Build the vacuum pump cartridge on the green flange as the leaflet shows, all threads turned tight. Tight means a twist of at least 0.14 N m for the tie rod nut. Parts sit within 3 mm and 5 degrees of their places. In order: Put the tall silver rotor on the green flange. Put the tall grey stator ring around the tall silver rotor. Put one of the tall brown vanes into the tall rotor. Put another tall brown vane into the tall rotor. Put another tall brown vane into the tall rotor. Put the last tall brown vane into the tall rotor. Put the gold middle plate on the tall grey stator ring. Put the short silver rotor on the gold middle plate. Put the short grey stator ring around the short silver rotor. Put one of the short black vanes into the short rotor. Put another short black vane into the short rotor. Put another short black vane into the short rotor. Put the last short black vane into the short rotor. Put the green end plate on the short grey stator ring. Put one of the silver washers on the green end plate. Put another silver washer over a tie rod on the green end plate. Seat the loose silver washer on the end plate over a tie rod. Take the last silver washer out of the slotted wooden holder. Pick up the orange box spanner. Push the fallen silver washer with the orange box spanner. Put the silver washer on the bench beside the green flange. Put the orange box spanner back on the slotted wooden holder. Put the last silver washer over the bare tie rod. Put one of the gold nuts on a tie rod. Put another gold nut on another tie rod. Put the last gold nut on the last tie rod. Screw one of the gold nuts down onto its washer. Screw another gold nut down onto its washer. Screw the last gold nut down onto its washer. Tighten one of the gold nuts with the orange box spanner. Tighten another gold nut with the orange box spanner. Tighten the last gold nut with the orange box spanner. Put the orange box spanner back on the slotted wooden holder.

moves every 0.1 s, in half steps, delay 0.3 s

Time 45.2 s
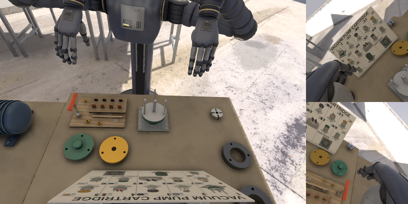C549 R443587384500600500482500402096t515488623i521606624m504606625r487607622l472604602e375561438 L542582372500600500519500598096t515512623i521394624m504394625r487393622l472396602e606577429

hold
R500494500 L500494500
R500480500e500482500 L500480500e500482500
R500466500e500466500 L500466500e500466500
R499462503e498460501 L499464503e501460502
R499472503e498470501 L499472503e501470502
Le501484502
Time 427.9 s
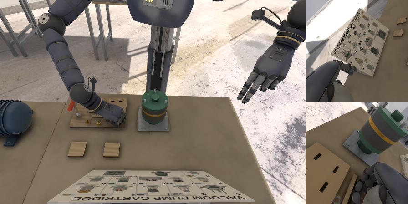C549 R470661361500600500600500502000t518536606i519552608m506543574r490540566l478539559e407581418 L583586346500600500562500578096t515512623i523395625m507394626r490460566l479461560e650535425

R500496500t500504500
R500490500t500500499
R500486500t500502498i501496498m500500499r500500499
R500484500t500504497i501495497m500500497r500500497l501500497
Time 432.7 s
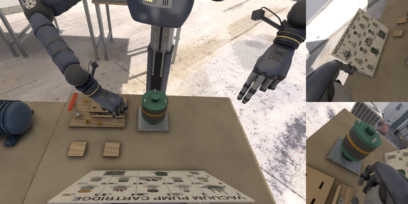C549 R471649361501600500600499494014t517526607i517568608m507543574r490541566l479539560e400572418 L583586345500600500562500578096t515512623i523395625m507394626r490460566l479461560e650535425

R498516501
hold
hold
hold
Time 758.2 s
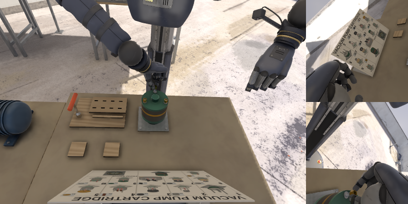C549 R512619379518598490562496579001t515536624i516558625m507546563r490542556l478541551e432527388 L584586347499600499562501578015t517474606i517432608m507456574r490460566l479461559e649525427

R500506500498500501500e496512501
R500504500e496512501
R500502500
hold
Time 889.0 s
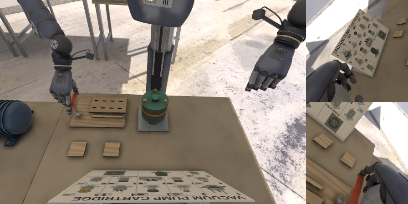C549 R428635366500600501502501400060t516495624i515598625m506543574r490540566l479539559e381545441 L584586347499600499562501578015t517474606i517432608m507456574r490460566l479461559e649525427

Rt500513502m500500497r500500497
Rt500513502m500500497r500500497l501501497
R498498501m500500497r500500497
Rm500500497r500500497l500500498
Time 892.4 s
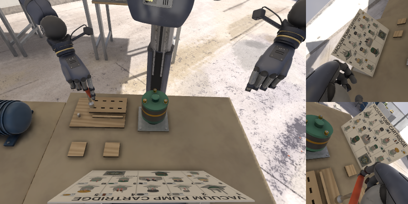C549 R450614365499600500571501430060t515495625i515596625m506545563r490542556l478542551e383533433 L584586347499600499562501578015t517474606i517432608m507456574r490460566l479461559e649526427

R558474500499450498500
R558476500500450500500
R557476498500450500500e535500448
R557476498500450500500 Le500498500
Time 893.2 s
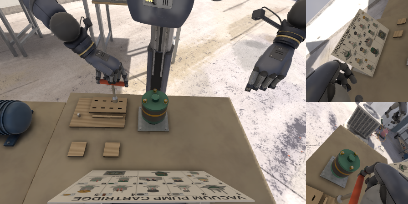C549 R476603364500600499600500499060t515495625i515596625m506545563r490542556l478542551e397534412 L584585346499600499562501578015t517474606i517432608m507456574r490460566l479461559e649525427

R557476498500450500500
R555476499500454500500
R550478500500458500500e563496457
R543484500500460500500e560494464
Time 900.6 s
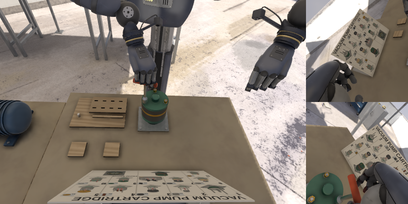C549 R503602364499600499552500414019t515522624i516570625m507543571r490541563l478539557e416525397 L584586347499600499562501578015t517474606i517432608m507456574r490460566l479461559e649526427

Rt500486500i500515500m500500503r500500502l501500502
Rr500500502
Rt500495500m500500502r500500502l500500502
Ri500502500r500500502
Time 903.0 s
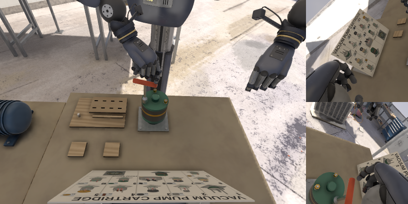C549 R503595364500600500593500464046t515505624i515588625m506543574r490541566l479539559e411520401 L584586347499600499562501578015t517474606i517432608m507456574r490460566l479461559e649526427

R498508501500424500500
R503514501499444498500
R503520501500468500500
R500524500498486501500
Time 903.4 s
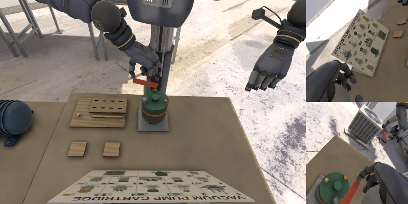C549 R502595364500600501600500510046t515505624i515588625m506543574r490541566l479539559e412541398 L583586347499600499562501578015t517474606i517432608m507456574r490460566l479461559e649526427

R498524501
R497522499
R499516498
R500508500
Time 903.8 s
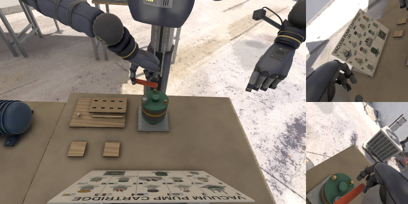C549 R502600364500600500595500530046t515505624i515588625m506543574r490541566l479539559e415545396 L584586347499600499562501578015t517474606i517432608m507456574r490460566l479461559e649526427

hold
hold
hold
hold
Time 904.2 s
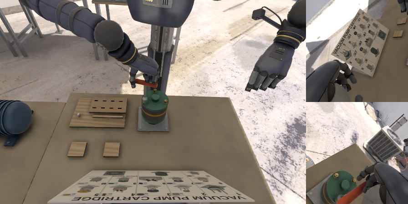C549 R502603364500600500595500530046t515505624i515588625m506543574r490541566l479539559e415546397 L584586346499600500562501578015t517474606i517432608m507456574r490460566l479461559e649526427

hold
R500500500500520500500
R501500502500540500500e474480515
R499500503500552500500
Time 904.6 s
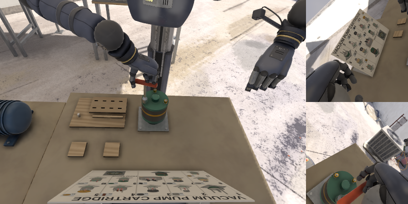C549 R502603364500600500595500530046t515505624i515588625m506543574r490541566l479539559e415546397 L584586347499600499562501578015t517474606i517432608m507456574r490460566l479461559e649526427

R498498501500560500500
R501498502500564500500
R501498502500564500500
R501498502501556497500i499499500
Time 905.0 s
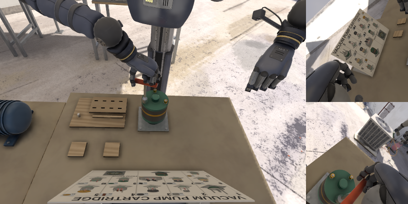C549 R502603364500600500600500493046t515505624i515588625m506543574r490541566l479539559e409541400 L584586347499600499562501578015t517474606i517432608m507456574r490460566l479461559e649527427

R501498502501542497500
R501498502500524500500t504501500i498499500
R500498500500510500500t505501500
Rt506501500
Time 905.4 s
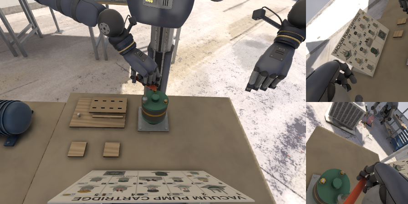C549 R502603364500600500589500455046t512504624i516589625m506543574r490541566l479539559e407535401 L584586346499600500562501578015t517474606i517432608m507456574r490460566l479461559e649527427

Rt506501500
Rt506501500
hold
R501498502500504500500t503504500i499496500
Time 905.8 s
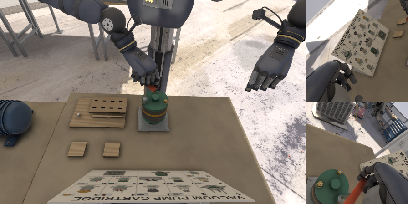C549 R502603364500600500587500452046t513505624i515589625m506543574r490541566l479539559e408535401 L584586346499600500562501578015t517474606i517432608m507456574r490460566l479461559e649527427

R501500502500520500500t502512500i501489500m500500499r500500499l500500499
R502500503500536500500t502523499i502478499m500500497r500500497l501500497
R502498503500550500500t504529497i502473497
R503498501500558500500t505518499i500484498m500500497r500500497l501501497
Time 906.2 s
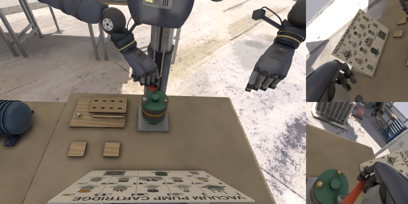C549 R502603364500600500584500447044t513506624i515586625m506543574r490541565l479539559e408535401 L584586346499600500562501578015t517474606i517432608m507456574r490460566l479461559e649527427

R502498499498564501500t507508500i498495499m500500497r500500497l501500497e524516481
R501498497498564501500t509502501i497501500m500500497l500500498
R501498497500554500500t510499501i497503500m500500497r500500497l500500498
R499498498500544500500t511498501i497505500m500500497l500501498
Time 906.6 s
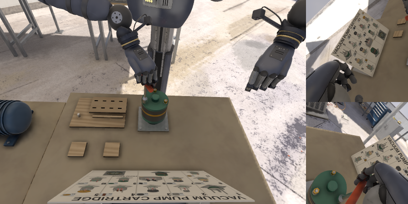C549 R503603364500600501562500422026t505518623i518574625m507543571r490541562l479540556e410538399 L584586347499600499562501578015t517474606i517432608m507456574r490460566l479461559e649526427

R498498497500528500500t512497501i497506500r499501499l500501499
Rt512496501i497506500m500501499l500501500
Ri497507500m500500501r500501502l500500502
Rt512496502i497507500m500500503r500500503
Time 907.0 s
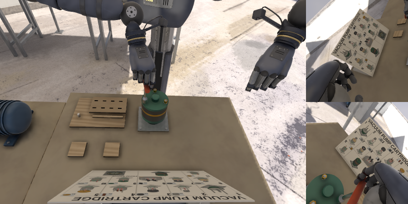C549 R503603364500600500532500405029t504516623i518575626m507543567r490540559l479540553e415541396 L584586347499600500562501578015t517474606i517432608m507456574r490460566l479461559e649526427

Ri497507500m500500503l501499503
Rm500500503r500500502
R498498501498502501500t511497501m500500502r500500502
R498498501498490501500t510492501i498510500m500500502l500500501
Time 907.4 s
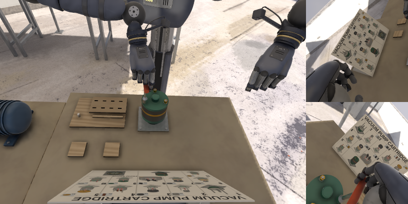C549 R503603364500600500531500405033t504513623i518578626m507544569r490541561l479540555e415541396 L584586347499600499562501578015t517474606i517432608m507456574r490460566l479461559e649526427

R500498500500478500500t508482501i498519500m500500503r500500502l500500502e488490508
R500500500502474499500t507480500i497522498m500500503r500500502
R499500503499476498500t507482498i498517497r500500502l500500502
R499500503499484498500t504490498i499508498
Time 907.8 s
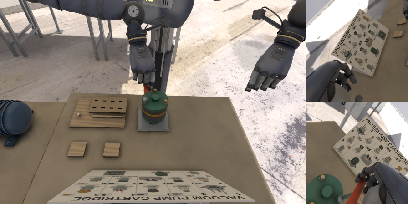C549 R503602364500600500538500407041t508508624i518586626m506544571r490541563l479540557e413540397 L584586346499600500562501578015t517474606i517432608m507456574r490460566l479461559e649526427

R501500502500492500500t502496499i500502499r500499501
hold
R500500500500504500500
R500500500500508500500
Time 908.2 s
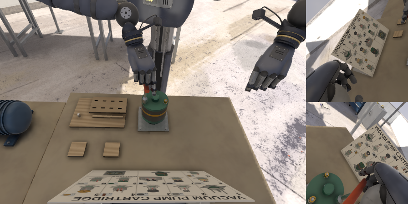C549 R503602364500600500552500414072t516487623i515605624m506544574r490541566l478539559e411539399 L584586347499600499562501578015t517474606i517432608m507456574r490460566l479461559e649526427

R500500500500508500500
R500500500500508500500
R500500500500510500500
R500500500500510500500
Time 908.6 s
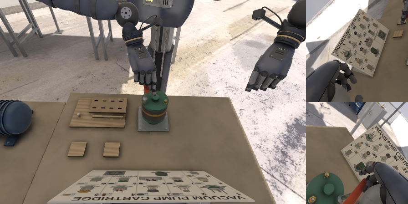C549 R503602364500600500548500412072t516487623i515605623m506544574r490540566l478539559e412539398 L584586347499600499562501578015t517474606i517432608m507456574r490460566l479461559e649526427

R500500500500510500500
R500500500500512500500e508498494
R500498500500516500500
R500498500500522500500
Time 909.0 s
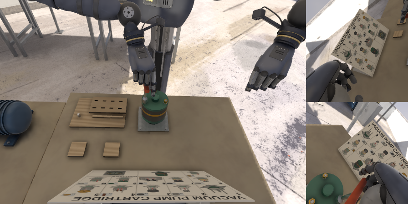C549 R503602364500600500542500409072t516487623i515606623m506544574r490540566l478539559e413540397 L584586347499600499562501578015t517474606i517432608m507456574r490460566l479461559e649526427

R501500502500526500500
R500500500500526500500
R502500499500522500500
R500500500500518500500
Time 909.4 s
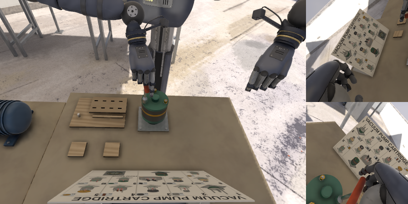C549 R503602364500600500529500404072t516487623i515606623m506544574r490540566l478539559e416541395 L584586347499600499562501578015t517474606i517432608m507456574r490460566l479461559e649526427

R500500500500514500500e514498493
R500500500500508500500
hold
hold
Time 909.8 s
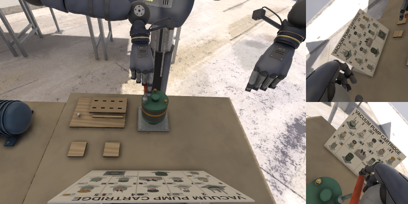C549 R503602364501600500512500401072t516487623i515606623m506544574r490540566l478539559e419542394 L584586347499600500562501578015t517474606i517432608m507456574r490460566l479461559e649525427

hold
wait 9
R498498501500494500500t500505502i500489502
R497498499500488500500
R497500499500490500500t499504501i499491501
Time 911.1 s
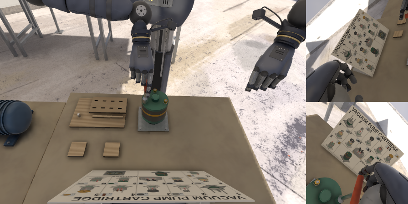C549 R503602364500600500511500401072t516487623i515606623m506544574r490540566l478539559e419541393 L584586347499600499562501578015t517474606i517432608m507456574r490460566l479461559e649525426

Rt499505500i499499500
Rt499506502i500495501
Rt500510502i501490501m500500498r500501498l500500498
Rt501511503i501485502m500500497r500500497l501500497
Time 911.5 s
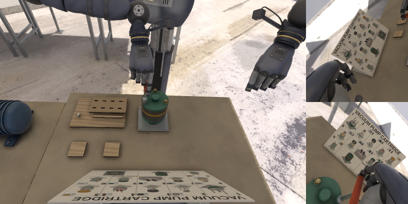C549 R503602363500600500517500401064t515491624i515596625m506544574r490540566l478539559e418541394 L584586347499600499562501578015t517474606i517432608m507456574r490460566l479461559e649525426

Rm500500497r500500497
R500498500t500513502m500500497r500500497l501501498
R500496500m500500497r500500497l501500498
R500494500m500500497r500500497l500500498
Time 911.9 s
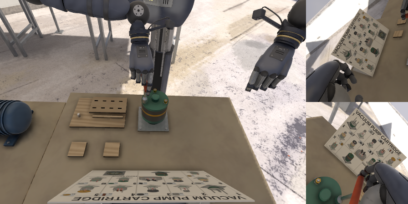C549 R503602364500600500517500402062t515492624i515595625m506544571r490540564l479540557e418541394 L584586347499600499562501578015t517474606i517432608m507456574r490460566l479461559e649525426

R500492500
R500492500m500500497r500500497l500500498
hold
Rm500500497r500501498l500501498
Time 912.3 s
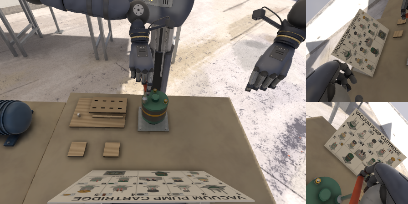C549 R503601364500600500517500401060t515494625i515595626m507544568r490540560l479540554e418541394 L584586346499600500562501578015t517474606i517432608m507456574r490460566l479461559e649525426

hold
hold
R500498500t501512502m500501498r499501499l500501499
R500494500
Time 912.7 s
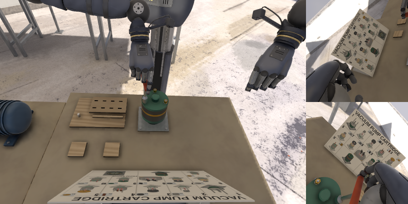C549 R503601363500600500517500401060t515494624i515595626m507544564r491541558l478541552e418540394 L584586346499600500562501578015t517474606i517432608m507456574r490460566l479461559e649525426

R500492500
R500490500i500487501r500501499
hold
hold
hold
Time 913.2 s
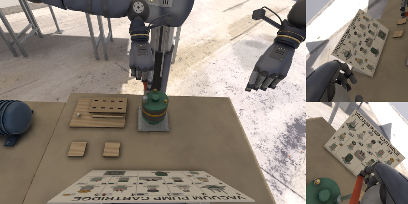C549 R503600363500600500517500402061t516494624i515595626m507545562r490542557l478542551e418540394 L584586347499600499562501578015t517474606i517432608m507456574r490460566l479461559e649525426

R498494501
R498490501
R500488500500496500500
R501488502500490500500
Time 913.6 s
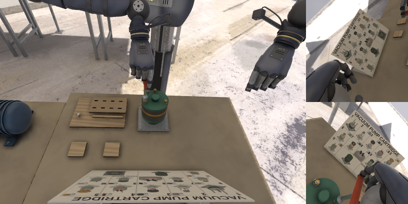C549 R503599363500600500517500401061t516494624i515595626m507545562r490542556l478542551e417539394 L584586347499600500562501578015t517474606i517432608m507456574r490460566l479461559e649525426

R501486502500480500500
R503486501500472500500
R504488499500466500500e482480512
R504488499500462500500e485482513
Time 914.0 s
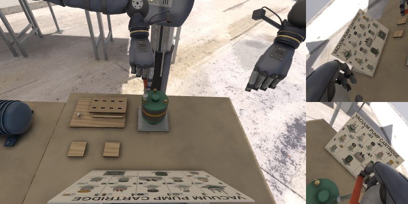C549 R503596364500600500525500403061t516494624i515594626m507545562r490542556l478542551e416538396 L584586346499600500562501578015t517474606i517432608m507456574r490460566l479461559e649525426

R508488502500456500500t499513502i501487501r500501500e485486513
R513490501500452500500
R517494500500450500500
R518496502500448500500
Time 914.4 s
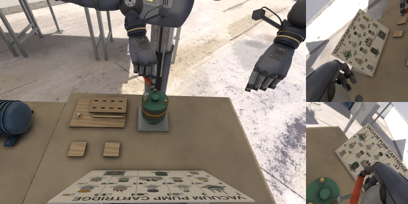C549 R504594364500600500552500415061t516494624i515594626m507545562r490542556l478542551e412534398 L584586346499600499562501578015t517474606i517432608m507456574r490460566l479461559e649526427

R520496501498448501500
R522496500498450501500
R523498501500448500500
R521498503500448500500
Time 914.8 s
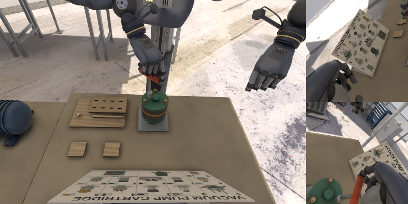C549 R508593364499600500578500437061t515494624i515595626m507545562r490543556l478542551e412533398 L584586347499600499562501578015t517474606i517432608m507456574r490460566l479461559e649526427

R520498501498448501500
R520498501498448501500
R521498503500448500500e530522480
R521498503500448500500e539522479
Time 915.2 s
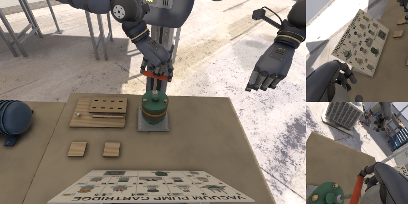C549 R513592364499600499597501476061t515494624i515595626m507545562r490543556l478542551e416535396 L584586347499600499562501578015t517474606i517432608m507456574r490460566l479461559e649526427

R523498501498448501500e543522478
R520498501498448501500e546522479
R518498502498448501500e549514479
R517500500498450501500
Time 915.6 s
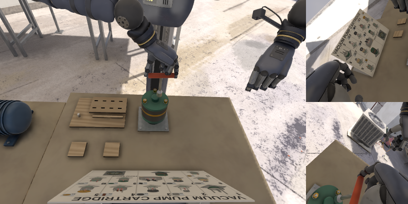C549 R517592364499600499599501510061t515494624i515595626m507545562r490543556l478542551e423541391 L584586347499600500562501578015t517474606i517432608m507456574r490460566l479461559e649526427

R516504502500452500500t501512502i500487501
R511506502500456500500
R507508500499460498500
R504508499499464498500
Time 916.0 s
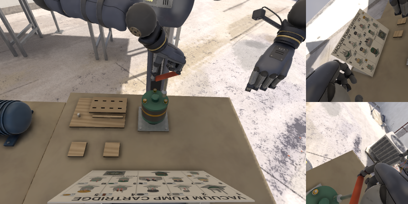C549 R521592364499600497588502547061t515494624i515595626m507545562r490543556l478542551e434544387 L584586346499600499562501578015t517474606i517432608m507456574r490460566l479461559e649526427

R501508502498470501500
R501508502498476501500e521494495
R500508500498484501500e517496496
R500508500500490500500e509502499
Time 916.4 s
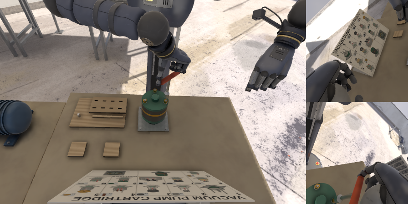C549 R523594364501600497570501571061t516494625i515595626m507545562r490543556l478542551e441547385 L584586346499600499562501578015t517474606i517432608m507456574r490460566l479461559e649526427

Re506504498
hold
hold
hold
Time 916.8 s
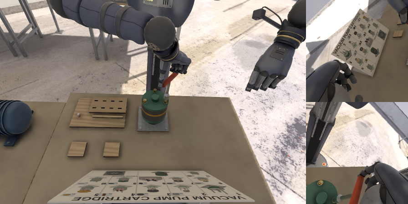C549 R523596364501600497562502579061t516494625i515595626m507545562r490543556l478542551e444547385 L584586347499600500562501578015t517474606i517432608m507456574r490460566l479461559e649526427

R498502504497498499500
R496502505494494499500
R497504502
R498504501
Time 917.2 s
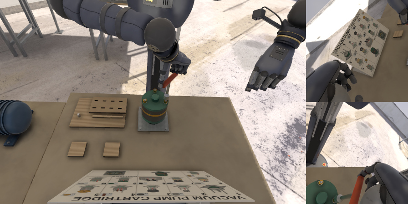C549 R523596365501600496561502579061t516494625i515595626m507545562r490543556l478542551e444547385 L584586346499600499562501578015t517474606i517432608m507456574r490460566l479461559e649526427

R500506500
R500506500
R500506500499500498500
R500504500
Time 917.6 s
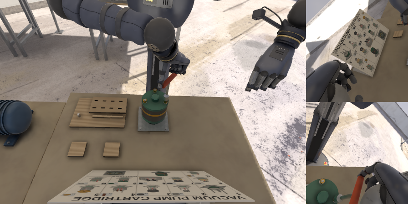C549 R523597365502600495560503580061t516494625i515595626m507545562r490543556l478542551e443547385 L584586347499600499562501578015t517474606i517432608m507456574r490460566l479461559e649526427

R498502501
R498502501
R500502500
R501502502
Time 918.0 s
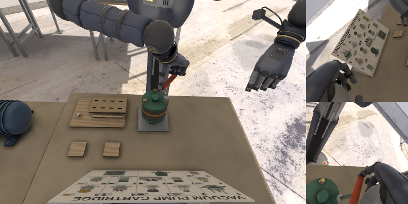C549 R523598365502600494560503580061t516494625i515595626m507545562r490543556l478542551e443548385 L584586346499600500562501578015t517474606i517432608m507456574r490460566l479461559e649526427

R501502502
R498502501
hold
hold
